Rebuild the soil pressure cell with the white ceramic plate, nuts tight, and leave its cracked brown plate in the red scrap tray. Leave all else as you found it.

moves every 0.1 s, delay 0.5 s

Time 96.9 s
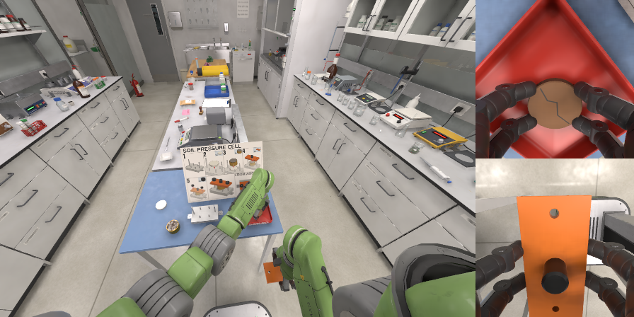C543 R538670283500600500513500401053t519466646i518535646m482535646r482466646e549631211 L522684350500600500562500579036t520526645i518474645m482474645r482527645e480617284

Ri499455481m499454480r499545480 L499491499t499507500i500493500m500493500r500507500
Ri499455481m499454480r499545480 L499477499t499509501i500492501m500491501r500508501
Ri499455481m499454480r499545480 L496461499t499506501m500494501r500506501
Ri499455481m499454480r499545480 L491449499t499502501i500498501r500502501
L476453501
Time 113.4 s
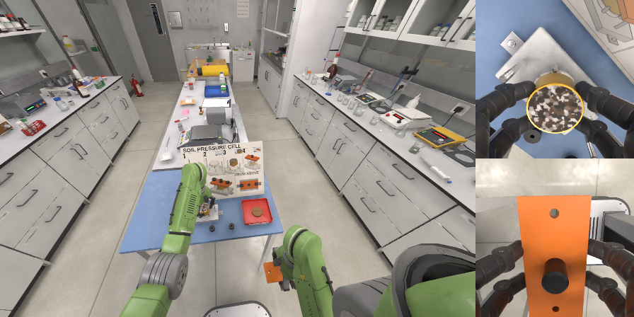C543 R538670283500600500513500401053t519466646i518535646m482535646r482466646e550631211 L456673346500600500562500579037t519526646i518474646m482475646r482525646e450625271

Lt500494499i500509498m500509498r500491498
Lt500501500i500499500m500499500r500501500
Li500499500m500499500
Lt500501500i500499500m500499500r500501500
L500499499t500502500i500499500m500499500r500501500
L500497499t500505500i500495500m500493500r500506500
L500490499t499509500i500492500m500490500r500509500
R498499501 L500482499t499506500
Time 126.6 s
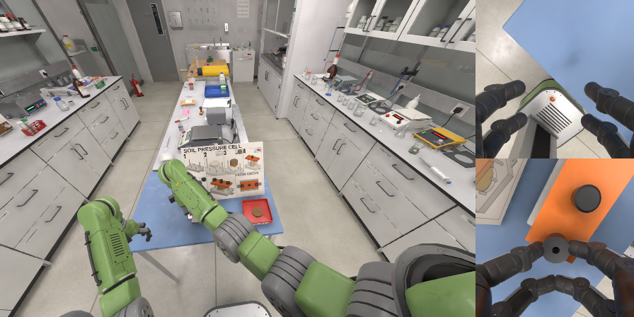C543 R439665343500600500543500410018t518484644i518519645m482504640r482496640e495610290 L395670306500600500562500579057t518536646i518463646m482464646r482536646e438624244

R508498505500558500500
R509498504500559500500
R510498502501558500500
R510498500501554500500t500533481i500450464m500466474r500535473
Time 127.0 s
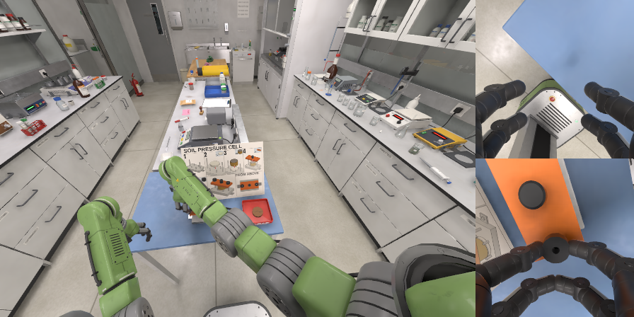C543 R440665347501600500458500409018t518484644i518519645m482504640r482496640e495609293 L395670306500600500562500579057t518536646i518463646m482464646r482536646e439624244

R507498499500536500500t500512495i500479492m500486493r500514493
R503497498500512500500t500499500i500500501m500499500r500501500
R498497498500480500500i500501500m500501500r500499500
R493497498500454499500t500499499i500501499r500499499
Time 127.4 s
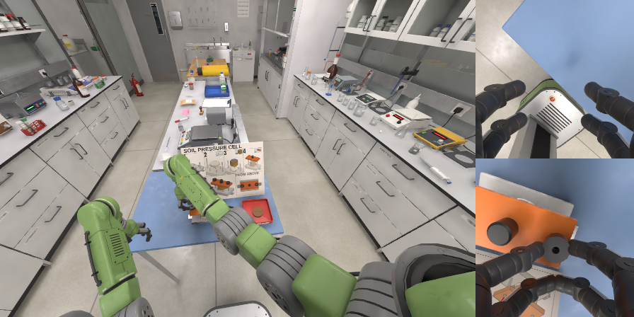C543 R443665349500600500401500484018t518484644i518519645m482504640r482496640e497611294 L395670305500600500562500579057t518536646i518463646m482464646r482536646e439624244

R492498496500443499500t500499499i500501499m500501499r500499499
R493498494500441500500
R494499492500441500500
R496499492500441500500
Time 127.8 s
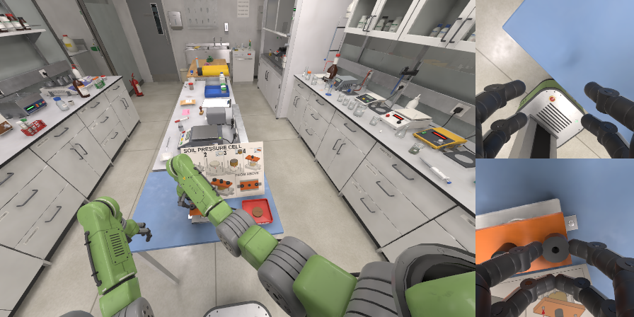C543 R443665349500600500400500493023t518482645i518521647m482507641r482494642e497611293 L395670305500600500562500579057t518536646i518463646m482464646r482536646e438624244

R498499491500441500500i500499500
R500500490500441500500
R502499490500441500500
R504499490500441500500
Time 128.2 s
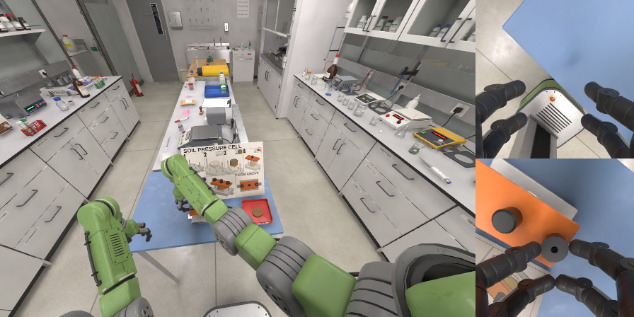C543 R440664346501600500450501413026t518480645i518522646m482508641r482492641e495609293 L395670305500600500562500579057t518536646i518463646m482464646r482536646e438624244

R506499491500441500500
R507500492499441500500
R509500494499442500500
R510499496500442500500t501496502i500499501m500509506r500492506
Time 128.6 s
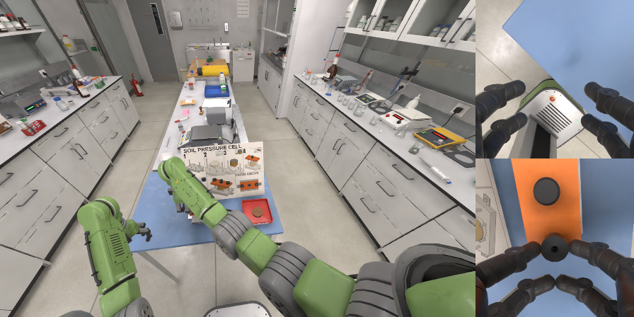C543 R439664343500600501526500403025t518480644i518521646m482508641r482492641e495610290 L395670305500600500562500579057t518536646i518463646m482464646r482536646e438624244

R510500498500441500500t501495502i500497501m500507506r500493506
R510501499500445500500
R506501499500466500500i500495500
R503500499500488500500t500509497i500487495m500489495r500512495
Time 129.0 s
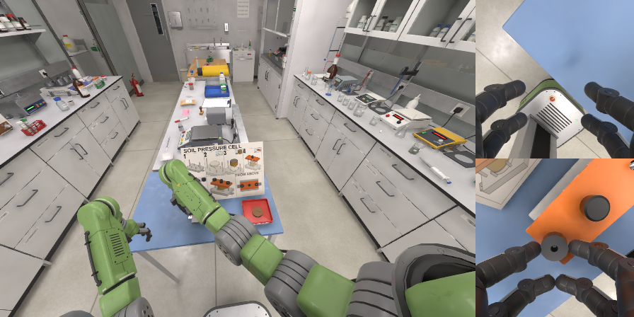C543 R442665340500600500591500459025t518480644i518521646m482508641r482492641e498611288 L395670306500600500562500579057t518536646i518463646m482464646r482536646e438624244

R501499499500498500500t500528488i500462478m500464478r500537477
R500499499t500541475i500447456m500450456r500550455
R499498499500504500500t500542471i500445448m500454454r500546453
R496498500501524500500t500542471i500444448m500454455r500546453
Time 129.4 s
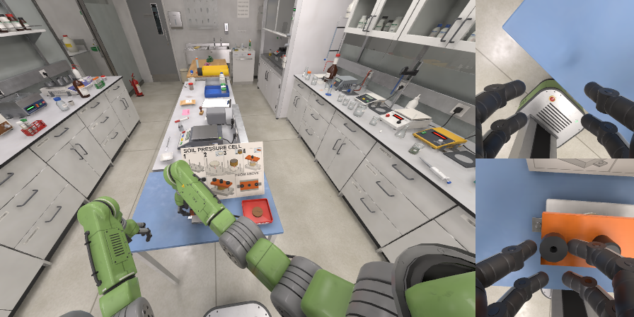C543 R445665340499600500595501530028t519475646i518520647m482515646r482485647e500610287 L395670306500600500562500579057t518536646i518463646m482464646r482536646e438624244

R493498500501546500500
R492497501501557500500r500546454
R492497503501560501500
R494497505501560501500
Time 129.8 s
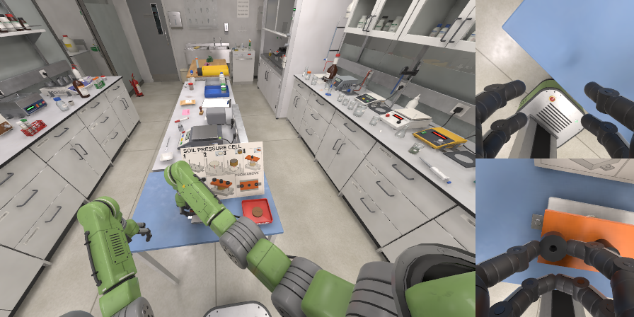C543 R445665340500600499595500530019t519482644i518517645m482504641r482496642e500610287 L395670306500600500562500579057t518536646i518463646m482464646r482536646e438624244

R495497506501559500500
R497497508501559500500
R499497508501560501500
R501497508501560501500
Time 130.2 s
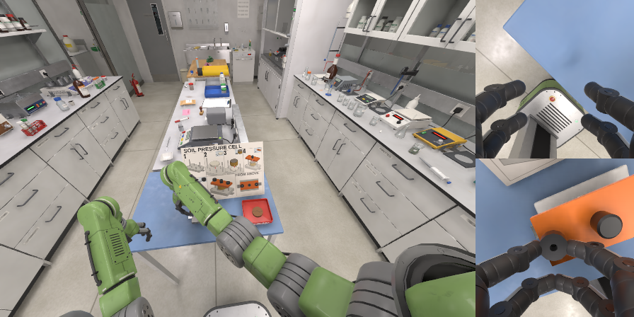C543 R441665340500600500584500446019t519482644i518517645m482504641r482496642e498611288 L395670306500600500562500579057t518536646i518463646m482464646r482536646e439624244

R503497508501560500500
R505498508500560500500
R507498507500560500500
R508497505500560500500
